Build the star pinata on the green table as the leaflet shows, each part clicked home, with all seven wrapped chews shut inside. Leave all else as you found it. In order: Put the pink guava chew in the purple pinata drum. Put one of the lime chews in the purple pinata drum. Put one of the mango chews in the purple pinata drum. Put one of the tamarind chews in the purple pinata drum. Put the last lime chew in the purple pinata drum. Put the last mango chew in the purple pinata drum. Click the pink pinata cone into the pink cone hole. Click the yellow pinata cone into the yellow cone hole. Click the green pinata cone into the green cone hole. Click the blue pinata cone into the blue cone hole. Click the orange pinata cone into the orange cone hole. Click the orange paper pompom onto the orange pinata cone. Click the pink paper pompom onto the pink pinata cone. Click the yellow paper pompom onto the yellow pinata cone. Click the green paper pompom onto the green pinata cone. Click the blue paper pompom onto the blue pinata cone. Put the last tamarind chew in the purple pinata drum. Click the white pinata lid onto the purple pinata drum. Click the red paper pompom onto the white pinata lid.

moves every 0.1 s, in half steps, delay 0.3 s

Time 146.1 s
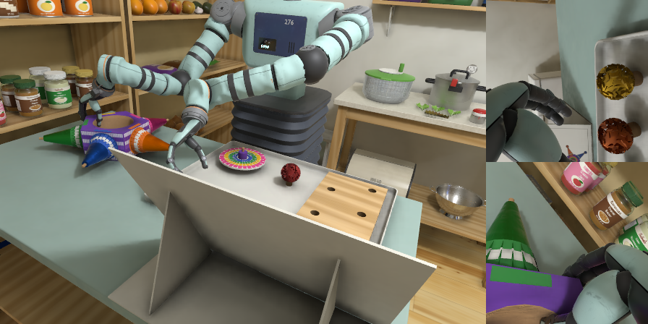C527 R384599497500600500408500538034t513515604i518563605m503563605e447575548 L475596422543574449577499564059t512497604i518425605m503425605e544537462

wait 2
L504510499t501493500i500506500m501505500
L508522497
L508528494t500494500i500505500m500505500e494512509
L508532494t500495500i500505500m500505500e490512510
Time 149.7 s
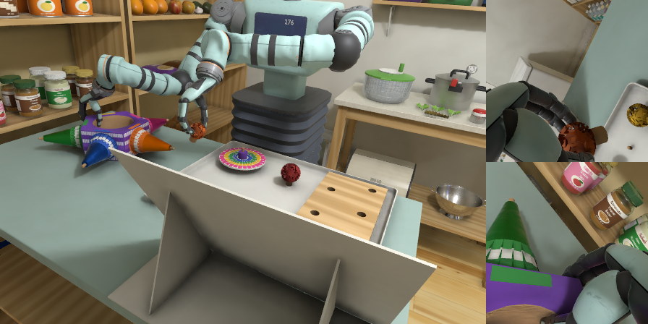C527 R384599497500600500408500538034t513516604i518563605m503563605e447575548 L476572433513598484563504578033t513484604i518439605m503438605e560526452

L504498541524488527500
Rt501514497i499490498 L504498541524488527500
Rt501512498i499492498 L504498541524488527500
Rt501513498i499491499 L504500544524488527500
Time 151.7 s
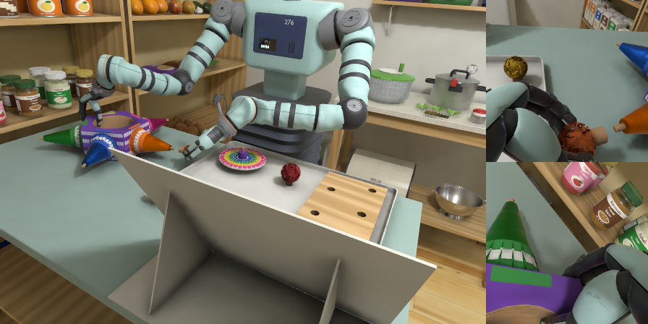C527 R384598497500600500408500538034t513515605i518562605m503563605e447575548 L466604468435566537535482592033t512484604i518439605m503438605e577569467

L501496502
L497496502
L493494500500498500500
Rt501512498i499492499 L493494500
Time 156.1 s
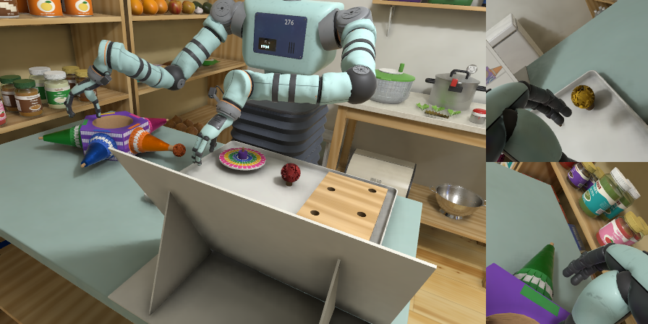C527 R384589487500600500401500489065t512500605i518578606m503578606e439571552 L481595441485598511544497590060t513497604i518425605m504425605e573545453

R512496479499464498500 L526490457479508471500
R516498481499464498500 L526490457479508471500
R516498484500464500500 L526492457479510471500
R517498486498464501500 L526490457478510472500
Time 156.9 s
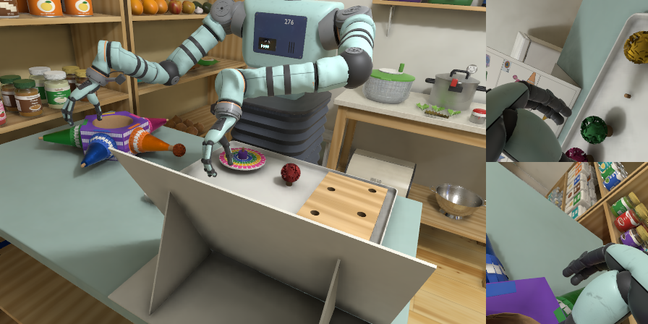C527 R389589477499600500422500437065t512500605i518578606m503578606e434569558 L493592420528594479557501582060t513497604i518425605m504425605e568535451

R508498497500486500500 L525502463483508475500
R504496499 L522518472487506485500
R503496500500498500500 L517530483491504491500
L510522493
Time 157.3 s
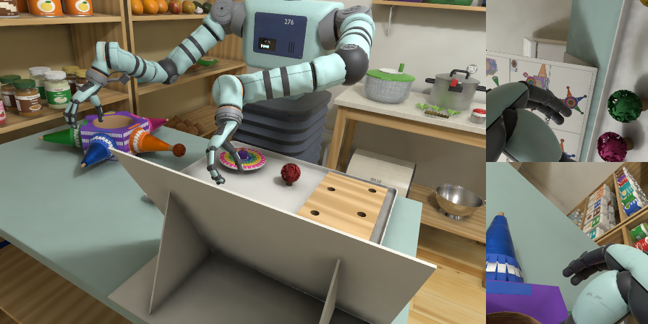C527 R391590475500600500435500424065t512500605i518578606m503578606e432568558 L499591410546581463562501578060t513497604i518425605m504425605e565533451

hold
hold
hold
hold
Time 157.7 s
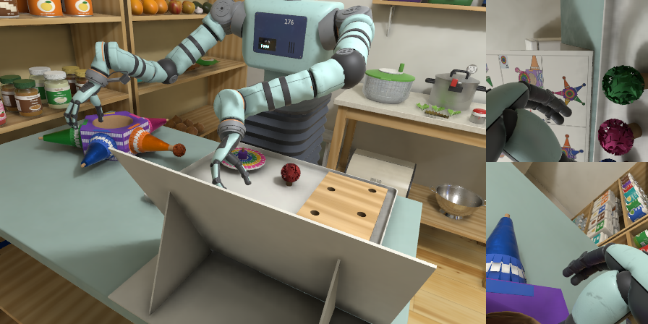C527 R392590475500600500438500422065t512500605i518578606m503578606e432568559 L502595405551574456565500576060t513497604i518425605m504425605e564536452

hold
R506496501
hold
R503496500
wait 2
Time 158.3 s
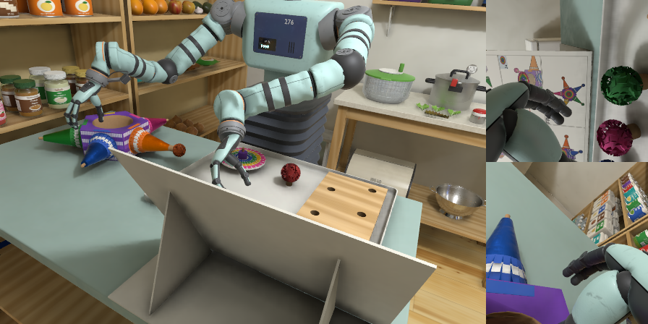C527 R392590474500600500438500422065t512500605i518578606m503578606e432568559 L502596405551574456565500576060t513497604i518425605m504425605e564536452

R501508502t501502500i500499500m500498500 L506510498t500496500i500503500m500503500e494500502
R500520503t501505500i500497500m500495500 L509522496t500494500i500506500m500505500
R498524501i500496500 L509528496501498502500t500494500m500505500
R500526500t500505500m500495500 L509532496t500494500i500505500m500505500
R503522500t500505500i500496500m500495500 L509530496t500495500i500505500m500505500
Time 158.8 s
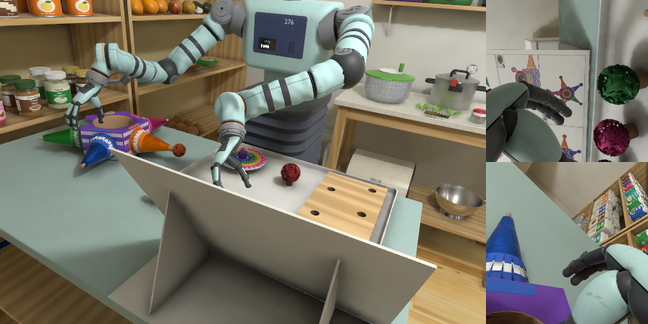C527 R392592474500600500438500422063t513501605i518578606m503577606e432568559 L503597405551574456565500576056t513495604i518426605m504426605e564536452

R502516503m500495500 L508526497t500495500i500505500m500505500
Rt500504500i500496500m500495500 L506520501t500496500i500505500m500505500
R503498500t500504500i500496500m500495500 L503512500500500500500t500496500i500505500m500505500
R503496500t500504500i500496500m500495500 L501506502t500496500i500505500m500505500
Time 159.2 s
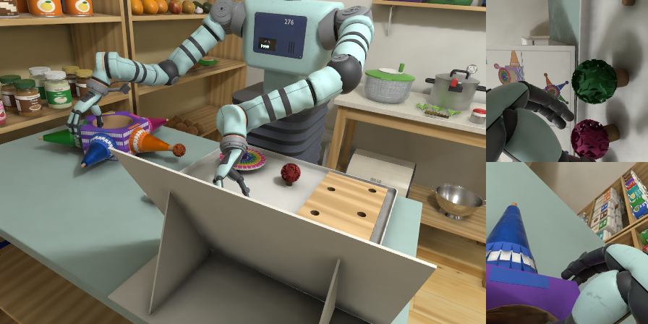C527 R391597474500600500438500422052t513507605i518573606m503571606e433569559 L504605403551575457564500577043t513488604i518433605m504432605e564540454

Rt500504500i500496500m500494500 Lt500501500i501500500m500502500
Rt500504500i500495500m500499500 Lt500496500i500501500
Rt500504500i500495500 Lt501493499i500503499
Rt500499500i500494500
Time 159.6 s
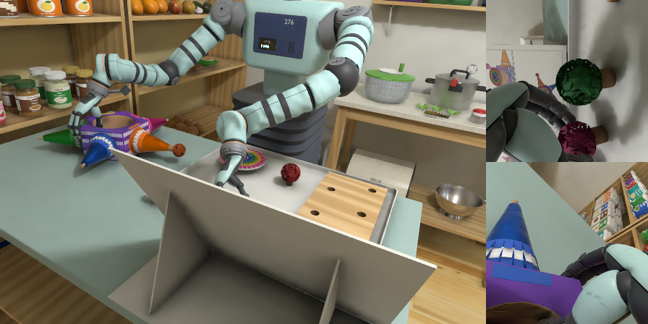C527 R391598474500600500438500422042t513511605i518568606m503565606e433570560 L504608403551574457564500577036t513486604i518438605m504437605e563542455

Ri500494500 Lt501492499i500505499m500503499
Rt500502499i500498499m500498499 Lt501494499
Rt500506499i500497499m500497499 Lt501496500i500503500
Lm500502500
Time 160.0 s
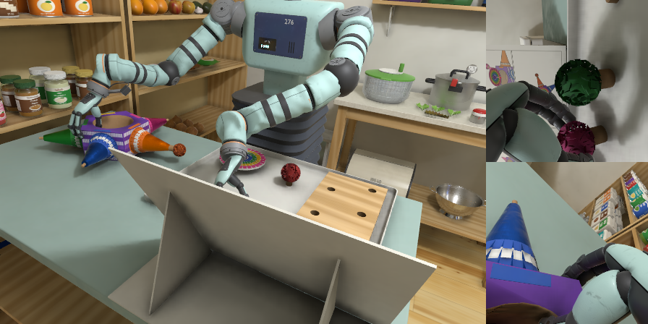C527 R391598474500600500438500422038t513513605i518563606m503565606e433570560 L504608403551574457564500577035t513485604i518438605m504437605e563542455

Rt500505500 L504496502t501495500
hold
L503496500
R498496504500508500500 L503490500
R494496509500518500500 L503482500
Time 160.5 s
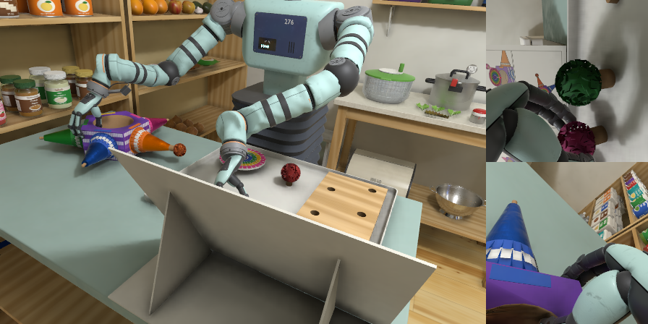C527 R391598475500600500438500422036t513513604i518562605m503563605e433570560 L504608403551574457564500577035t513485605i518438605m504437605e563542455

R488496514500526500500 L503472500
R485496518500534500500 L502460503
R485496520500538500500t502506500i499496500 L501442504503498505500e511466485
R486496522501538502500t503506499i499496499e505504494 L500428507507496510500
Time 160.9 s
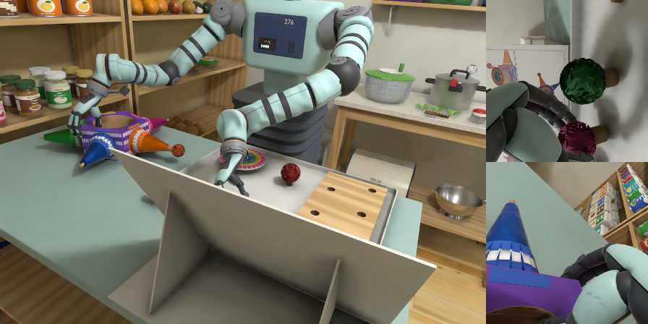C527 R390598475500600500433500426036t512514604i518562605m503563605e434570559 L504606403551575457564500577035t513485605i518438605m504437606e563541454

R489496522501538502500t504507499 L499420513513494518500t499494499i500504499
R490496524500538500500m500498499 L495420521518492526500m500503499
R492496523500538500500 L490436531521490529500t500492499i500505499m500504499
R493496525501538502500 L485456542521490529500
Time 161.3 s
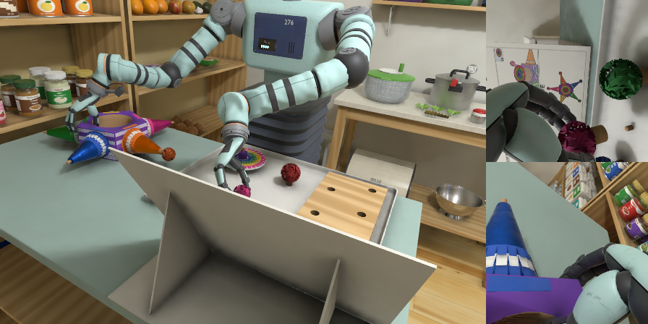C527 R387598479500600500416500446036t511514605i518562605m503563605e435571558 L504595404549577460563500577035t513485605i518438605m504437606e567534451

R496496525501538502500 L481474550522490531500
R496496525500538500500 L479486557522488531500
R498496526501538502500 L478494559522490528500
R501496526501536502500 L478496559522490528500
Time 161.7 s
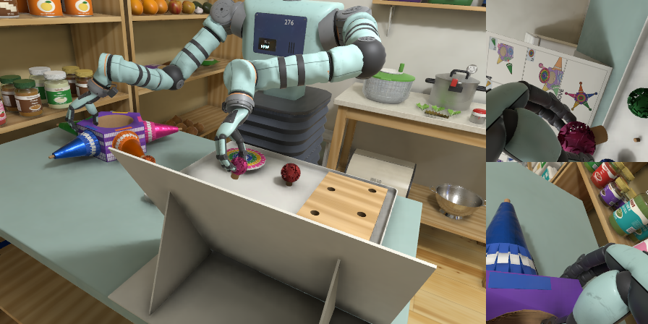C527 R384598484500600500404500473036t512514604i518562605m503563605e438573556 L501582411533591474558502581035t513485605i518438605m503438605e574528448

R501496526500536500500 L478496559522490531500
R504496527500538500500 L479498561522490531500t500493499m500503499e513512501
R506498525501538502500t504507499m500498500 L478498562521490529500t500492499
R506498525501538502500 L478498562521490529500t500493499
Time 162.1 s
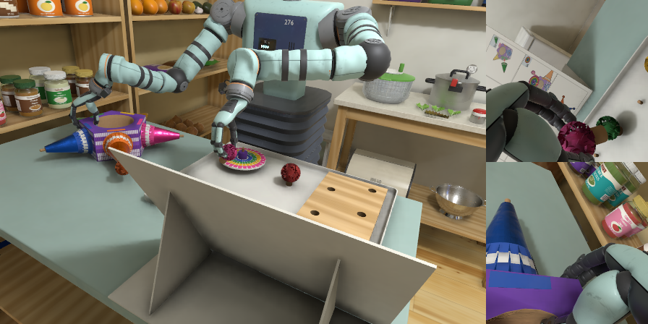C527 R383598490500600500400500500036t512514604i518562605m503563605e442575553 L495581424513599492551500586035t513485605i518438605m503438605e576530448

R508498521503530500500 L478498562522490531500t500494499i499503500
R508498514502522499500 L476498560522492531500
R505498507500512500500 L476498560521492529500i499504500
R502498503 L479500561521490529500t501493499
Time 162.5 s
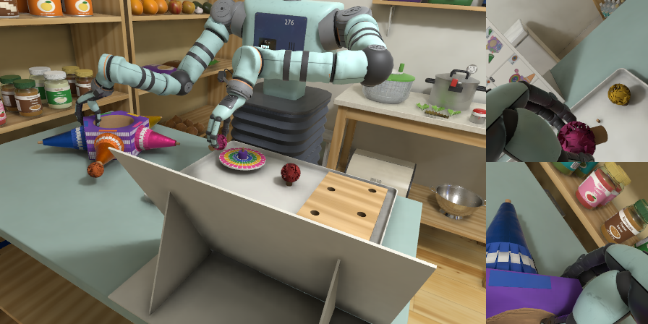C527 R383598496500600499404500529036t512514604i518562605m503563605e447576549 L489581438490599508544498590035t513485605i518438605m503438605e579533449

L478506559519490531500t500494499
L479514557519490531500
L483528549522490531500
L487546541522492531500i500503499
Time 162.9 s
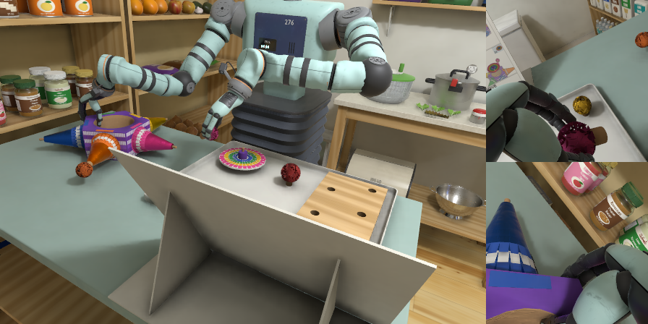C527 R384598497500600500407500538036t512514604i518562605m503563605e449576547 L483581452466592522539492592035t513485605i517438606m503438605e581540450

L487568531518492529500
L483582524516492526500t500492499i500504499e510574546
L472572522511494516500
L462552519505498507500
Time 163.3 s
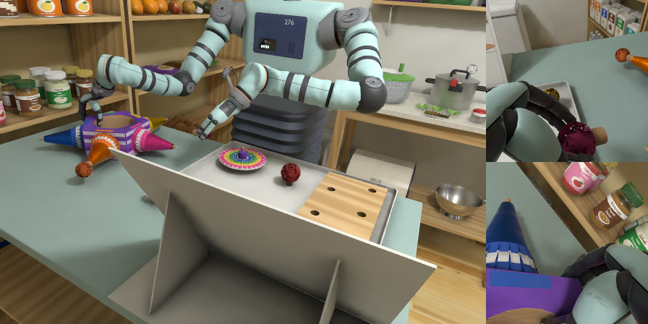C527 R384598497500600500407500538036t512514604i518562605m503563605e449576547 L478587463445577532534486593035t513485604i517438606m503438605e583554456

L461532515
L471514511
L485504506
Lt500493499
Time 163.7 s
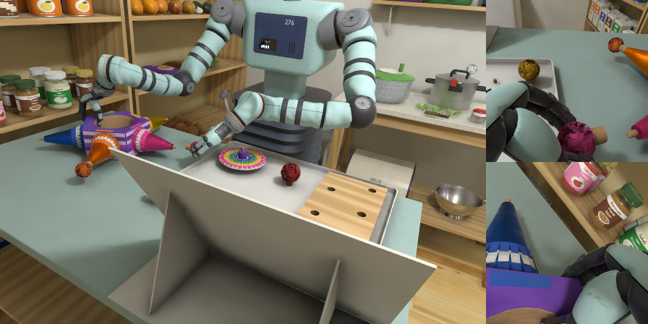C527 R384598497500600500407500538036t512514604i518562605m503563605e449576547 L471602468434566536533482593035t512485604i517438605m503438605e581567465

Lt500494500i500503500m500502500
hold
Lt500494499
hold
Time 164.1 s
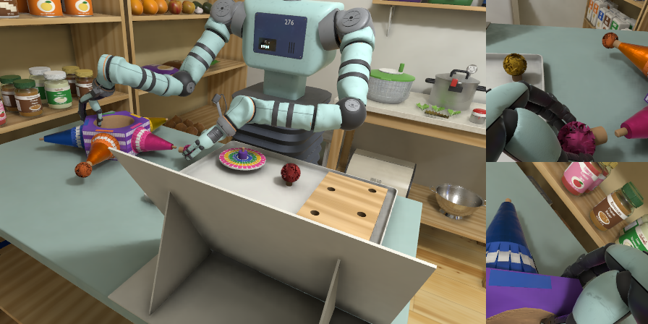C527 R384598497500600500407500538036t512514604i518562605m503563605e449576547 L467605469434566536533482593035t512485604i517438605m503438605e577568467

L501496502
L500496503
hold
hold
hold
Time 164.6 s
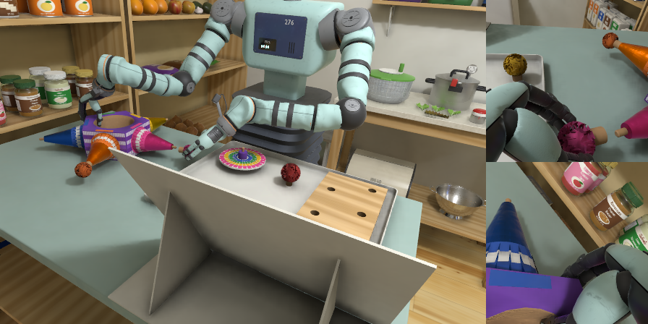C527 R384598497500600500407500538036t512514604i518562605m503563605e449576547 L467605469434566536533482593035t512485604i517438606m503437606e577568467

L499498506501496504500
L497498510501494504500
L495498511501496504500
L494498509501496504500
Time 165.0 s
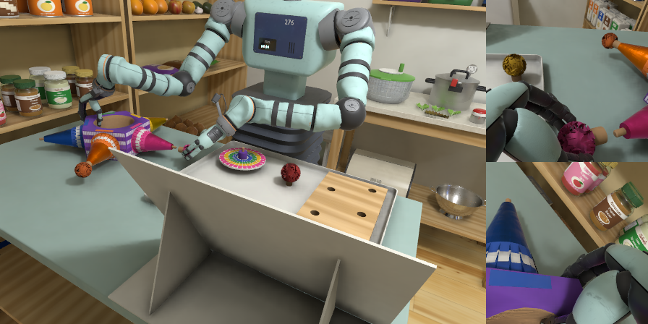C527 R384598497500600500407500538036t512514604i518562605m503563605e449576547 L466604469434566535532482593035t512485604i517438606m503437606e577568467

L495498506
L498498504
L497496502
L495496503
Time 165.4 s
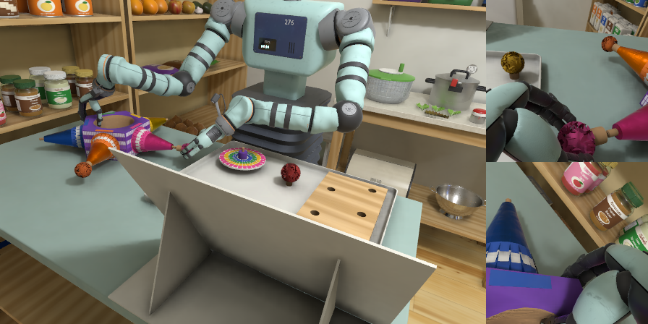C527 R384598497500600500407500538036t512514604i518562605m503563605e449576547 L465605471431564534530483594035t512485604i517438606m503437606e576571470

L495498503
L495498503
L495498503
L497496502
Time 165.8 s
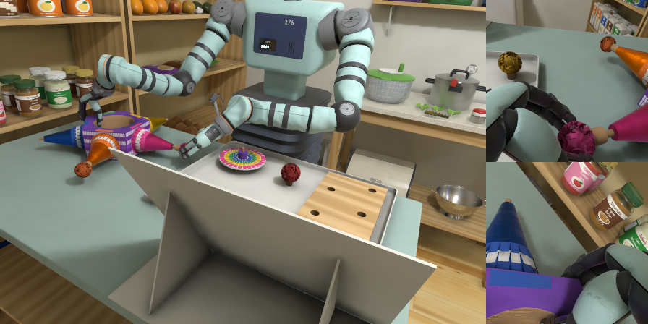C527 R384598497500600500407500538036t512514604i518562605m503563605e449576547 L464604471431564534529483594035t512485604i517438606m503437606e575572470

hold
hold
hold
Rt505511499i499492499m500496499 L493498505t500491499i500506499m500504499e488492496
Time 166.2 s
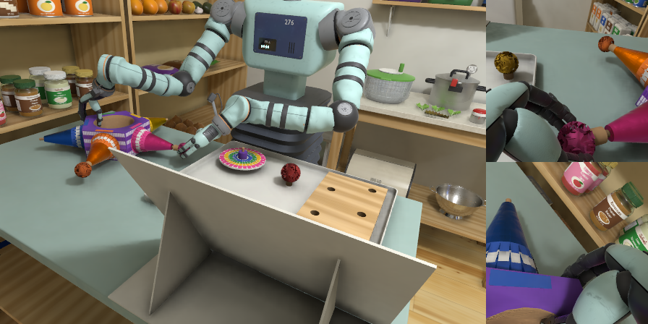C527 R384598497500600500407500538036t512514604i518562605m503563605e449576547 L462604472431564534529483594035t512485604i517438606m503437606e574572471

Rt505514498i499490499m500495499 L486498508t501489498i500507498m500505498e480492499
L483496507e481498504
Ri499490498 L487496506i500507499
L492496506t502487498m501505499
Lt502486498i500509499m501506499
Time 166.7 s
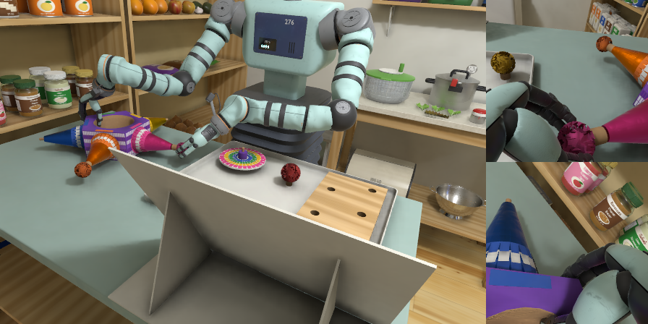C527 R384598497500600500407500538035t513515604i518562605m503563605e449575547 L461605472431564534530483594034t512485604i518438605m503438605e572571470

Rt504512498i498488497m501493498 Lt503485497
hold
Rt503509499i499491499m501495499 L500498503t503489499i500507499m500505499
R504496499t501503500i500497500m500498500 L513492498t501496500i500502500m500502500
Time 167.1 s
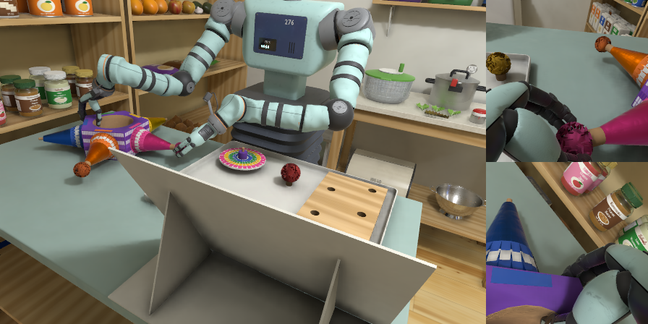C527 R384598497500600500407500538034t513516604i518563605m503564605e449575547 L459604473431564533529483594034t511484604i518439605m503437605e570571471

R504492499t500499500i500501500m500501500 L529484492t500501500i500499500m500499500
R503480500i500502500m500502500e493494497 L540472484497504495500t499501500
R503464500t501500500i500503500m500503500 L543464477490508490500t499503500i500497500m500497500
R502452499500496500500t501499500i500503500m500503500 L524470476482512485500t500507500i500492500m500494500
R503452493500488500500t501495500i500506500m500506500 L504480475477514482500t501512500i500487500m500489500
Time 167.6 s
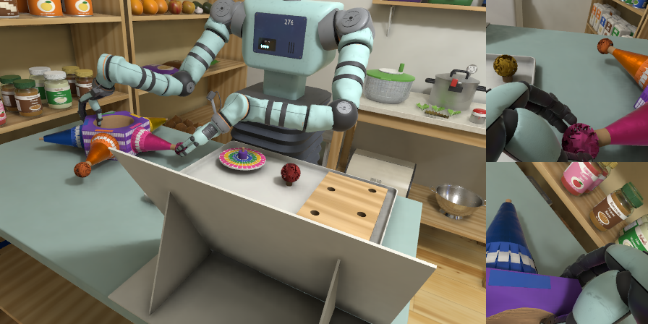C527 R384598497500600500407500538037t512514605i519564606m503564605e449575547 L463603471431564534530483594034t512484604i518439606m503437605e573571470

R500470486500478500500t500489500i500510500m500510500 L494488475478516479500t501509500e474450470
R498490480500470500500t500488500i499511500m500510500 L493488476478516479500t501506500e472450471
R500496476500466500500 L494488477475516478500e472456478
R500496476500464500500 L495488479475516478500m500499500
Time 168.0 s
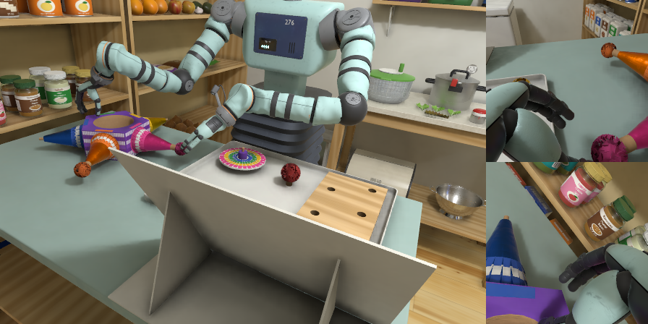C527 R384589496500600500405500532045t513511605i519569606m503569605e448574545 L467598466442576530537492593052t512493604i518428606m503429606e575564463

R502496474500462500500 L497486478475516478500
R504496475498462501500 L497488478476516480500
R507496475497462500500 L495488479478516479500
R512496475499462498500e478492518 L495488479477516477500
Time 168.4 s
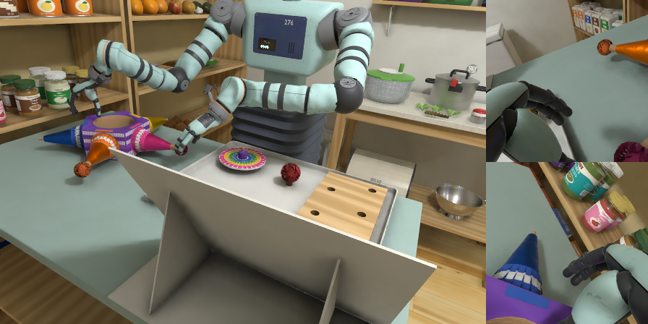C527 R384589490500600501400500506064t513501605i518578606m503578605e444573548 L466596460459589520548502588059t512497604i518425606m503425605e569554458

R513496476500462500500 L497490478475516478500
R511498478499462498500 L495490479476516480500
R514498478499462498500 L495488479476516480500
R515496480497464500500 L497488478476516480500
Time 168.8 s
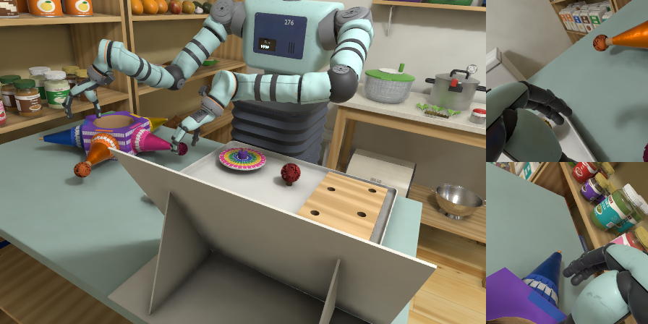C527 R385588484500600501403500477065t513500605i518578606m503578605e440572552 L465595454476597507559508580060t512497604i518425606m503425605e563546456

R516498481497462500500 L497490478475516478500e472470502
R517498486500462500500 L497490478475516478500e471470503
R518498487500464500500 L496490481476516480500
R518498487499466498500 L498490480476516480500
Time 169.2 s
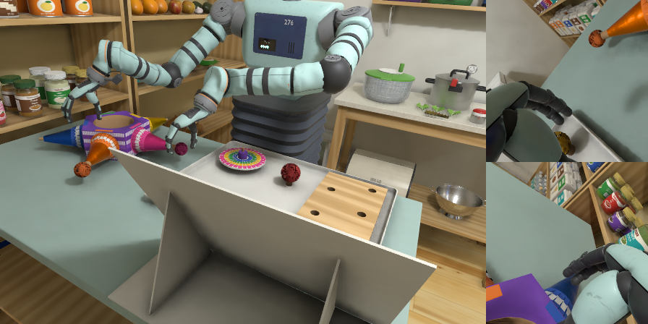C527 R388589479500600500413500450065t513500605i518578606m503578605e436571555 L464594448492599491570512570060t512497604i518425606m503425605e558541456

R518498490499470498500 L497492478476516480500
R514498492498474501500 L497492478475516478500
R511498495498480501500 L498490480475516478500
R508498497499486498500 L496492481476516480500
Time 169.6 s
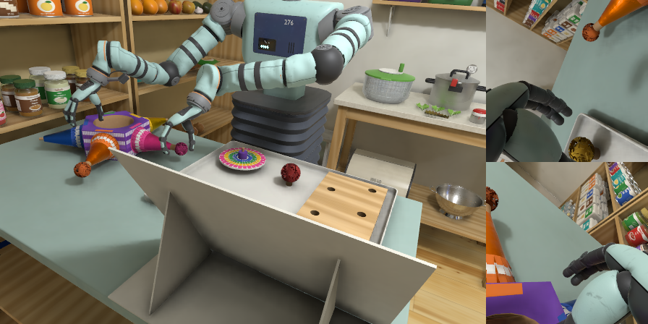C527 R391589476500600500430500429065t513500605i518578606m503578605e434570557 L463592443505596473580512558060t512497604i518425606m503425605e553535457

R506498498 L498492480476516480500
R504496499500498500500 L498492480476516480500
L500496478476514480500
L501502480480514482500
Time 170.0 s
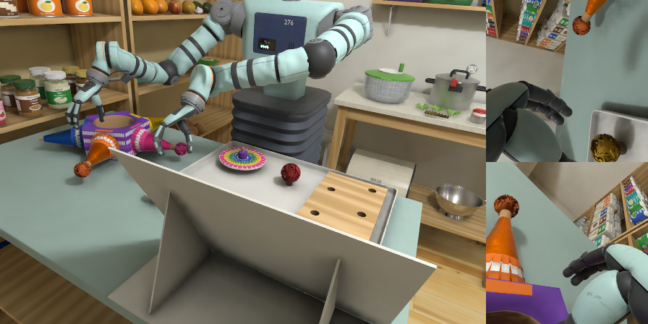C527 R392590475500600500440500420065t513500605i518578606m503578605e433569559 L462591437516588455588508546060t512497604i518425606m503425605e548532459

L501518484486510488500
L504532488494504495500e489514512
L505522494496502498500
hold
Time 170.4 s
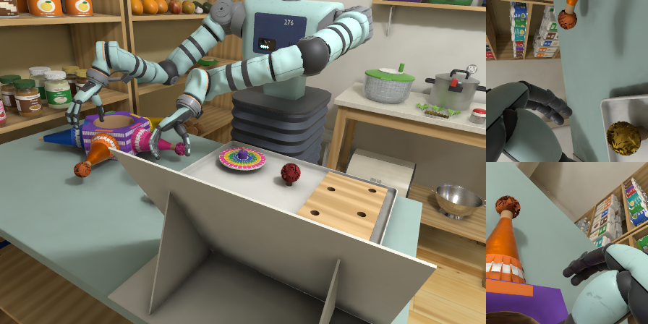C527 R393590475500600500441500419065t513500605i518578606m503578605e433569558 L461591432522576439594501535060t512497604i518425606m503425605e544531461

hold
L503496500501500502500
hold
hold
hold
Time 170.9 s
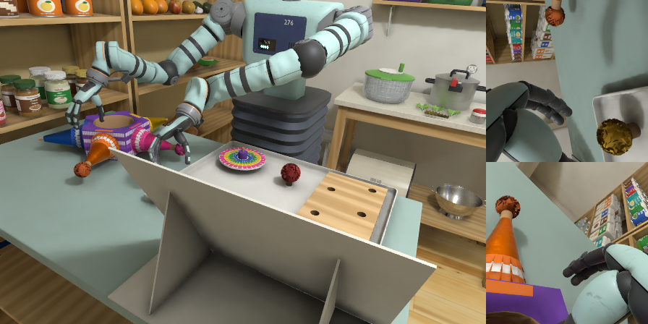C527 R393590475500600500441500419065t513500605i518578606m503578605e433569558 L462595431523574437594500534060t512497604i518425606m503425605e543533463

hold
hold
L506496501
hold
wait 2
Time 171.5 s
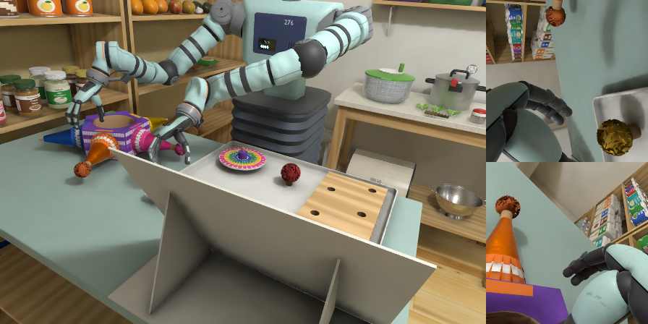C527 R393590475500600500441500419065t513500605i518578606m503578605e433569558 L462595431522575438594500534060t512497604i518425606m503425605e543533462

R503508500t500505500i500497500m500495500 L504510499t500494500i500504500m500505500
R500520500 L505522497
R501526502t500505500i500497500m500495500 L504530492i500504500m500505500
R503526500t500504500i500497500m500495500 L505532494499500498500t500495500i500504500m500505500
R503522500t500504500i500497500m500495500 L507528495t500495500i500504500m500505500
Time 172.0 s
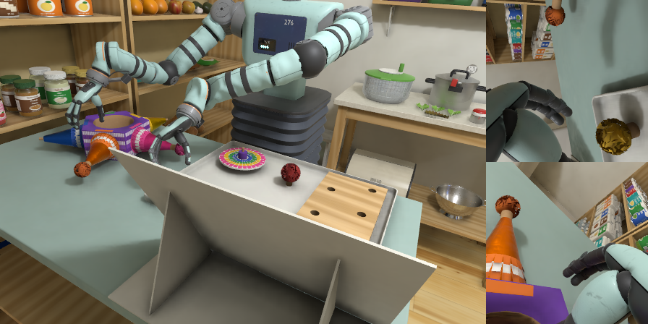C527 R393591475500600500441500420063t513501605i518578606m503577605e433569559 L462597430522575438594500534058t512496604i518426606m503426605e543534463

R501514502t500504500i500497500m500495500 L505526497i500505500m500505500
R503506500t499504500i500496500m500495500 L503520498t500496500i500505500m500505500
Rt499504500m500495500 L503514500t500496500i500505500m500505500
Rt500504500i500496500m500495500 Lt500496500i500506500m500505500
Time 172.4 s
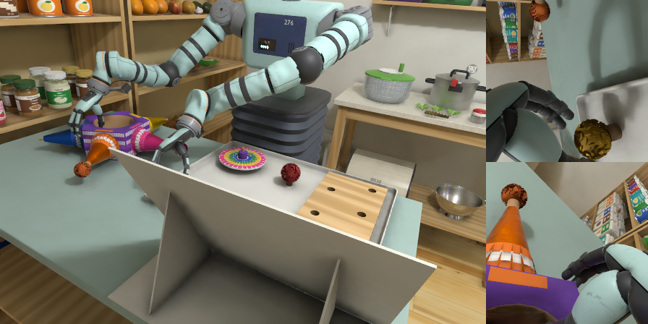C527 R392597475500600500441500420052t513507605i517574606m503570605e434571559 L463604429523574437594500534045t513489604i518431606m503433605e542538465

Rt500504500i500496500m500495500 Lt500501500i500506500m500501500
Rt500504500i500496500m501500500 Li500506500
Rt500504500i500495500m500501500 Lt501496499i500502499m500502499
Rt500499500i500495500 Lt501490499i499503499m500503499
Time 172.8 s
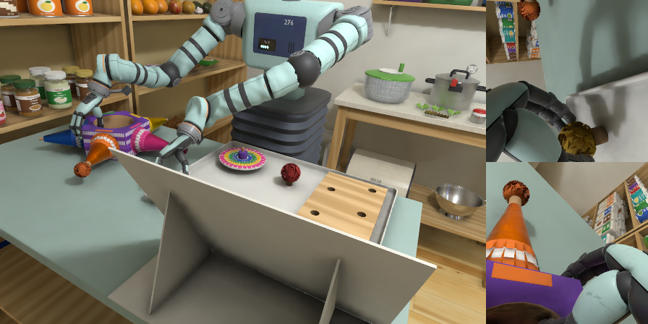C527 R392598474500600500441500419043t513511605i517569606m503565605e434571559 L462608428523574437594500534036t512486605i518437606m503437606e541541466

Ri500494500 Lt501492499i499501499
Rt500501500i500498500m500499500 Lt501494500
Rt500506499i500496499m500497499 Lt500495500i500503500
R502496503i500497499m500498499
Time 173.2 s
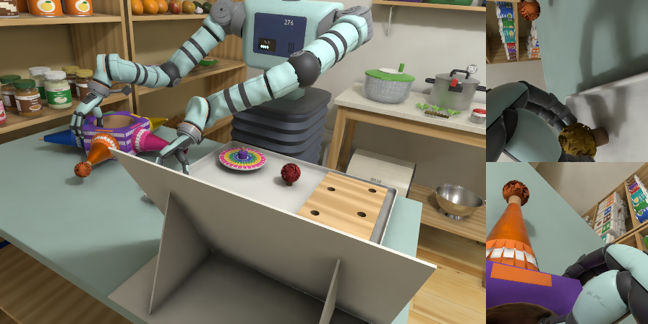C527 R392598474500600500441500419038t513513605i517564606m503565606e434571559 L463608428523574437594500534035t512487604i518439605m503438605e541541466

Rm500498499
R501496502500502500500
R498496504500508500500i500496500 L503490500
R495494506500516500500 L503482500
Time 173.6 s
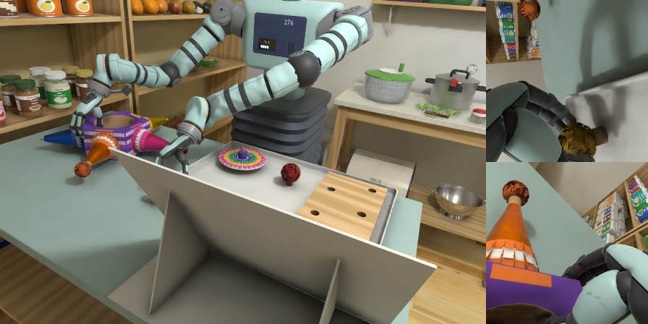C527 R392598475500600500441500419036t513514604i518562605m503564605e434571560 L462608428523574437594500534035t512486605i518439606m503438605e541541466

R491494511500524500500i500496499 L504472502
R487496516500532500500t501505500 L506460501e504474488
R487496516501534502500 L504442502502498503500e507462483
R488494518501534502500t503507499 L505426504507494507500
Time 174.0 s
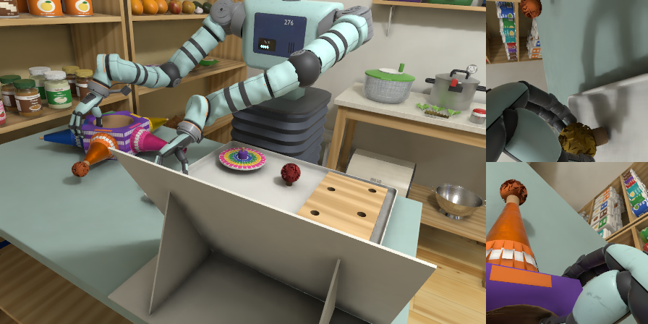C527 R391598475500600500436500423036t512514604i518562606m503564605e435571559 L462606428523574437594500534035t512486605i518439606m503438605e541540466

R489494520500534500500t504508499i499496499m500498500 L506410505514490512500
R491496519500536500500i499495499 L506398505519488516500t500493499i500503499
R492496520501536502500 L510406510523486518500i500504499e523450477
R493496522501534502500 L511422516524482520500t500491499i500505499m500504500
